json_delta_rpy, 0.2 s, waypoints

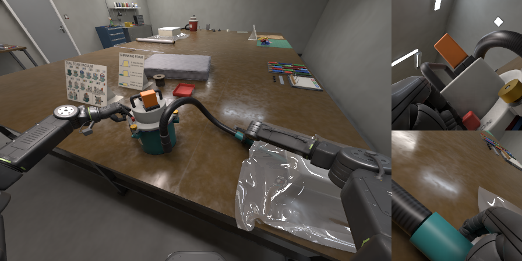R 645 -273 19, 11 14 -98, 81 -58 1, 24, tips 15 18 104, 19 56 105, 7 54 105, -9 37 47, -18 35 43. L 608 292 208, 36 -53 -77, -44 63 -64, 0, tips 18 -37 68, 14 -42 105, 5 -37 62, -9 -34 56, -19 -33 50. Base. Head 0 43. Camera 140 2 568, 73 0 -69, 0 -100 0

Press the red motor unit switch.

{"right": {"position": {"x": -0.4, "y": -0.4, "z": 0.0}, "rotation": {"roll": 0.0, "pitch": 0.0, "yaw": 0.4}, "grip": 0.13, "thumb": {"thumb_x": 3.0, "thumb_y": 39.3, "thumb_z": -17.8}, "index": {"index_x": -1.9, "index_y": -21.0, "index_z": -7.9}, "middle": {"middle_x": -3.2, "middle_y": -19.9, "middle_z": -10.0}, "ring": {"ring_x": 0.4, "ring_y": -0.9, "ring_z": 0.6}, "little": {"little_x": 0.5, "little_y": -0.4, "little_z": 0.2}}, "left": {"position": {"x": 9.2, "y": 4.9, "z": 9.6}, "rotation": {"roll": 0.0, "pitch": 0.0, "yaw": -0.2}, "thumb": {"thumb_x": 0.1, "thumb_y": -0.5, "thumb_z": 0.0}, "index": {"index_x": -0.1, "index_y": 2.4, "index_z": -0.7}, "middle": {"middle_x": 0.1, "middle_y": 0.5, "middle_z": 0.5}, "ring": {"ring_x": 0.0, "ring_y": 0.2, "ring_z": 0.1}, "little": {"little_x": -0.1, "little_y": 0.6, "little_z": -0.2}}, "base": {"forward": -0.1, "left": 0.6, "turn_left": 0.0}, "head": {"pan": 0.2, "tilt": 0.0}}
